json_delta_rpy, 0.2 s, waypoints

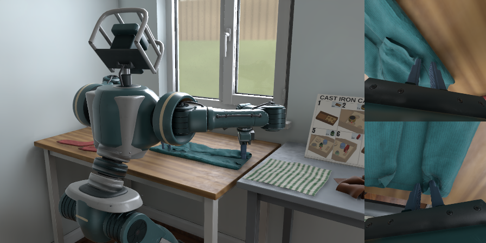R 481 -257 786, 8 3 -100, 84 54 9, 20. L 364 93 795, 5 -8 -100, -64 76 -9, 20. Base. Camera -810 -861 1291, 78 57 -24, 59 -81 -1

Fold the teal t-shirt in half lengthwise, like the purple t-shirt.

{"right": {"position": {"x": -20.8, "y": -12.7, "z": -1.0}, "rotation": {"roll": -1.3, "pitch": 3.2, "yaw": -0.1}}, "left": {"position": {"x": -14.6, "y": 18.3, "z": -0.6}, "rotation": {"roll": 2.9, "pitch": 2.2, "yaw": 0.0}}, "base": {"forward": 0.2, "left": 0.0, "turn_left": 0.0}}
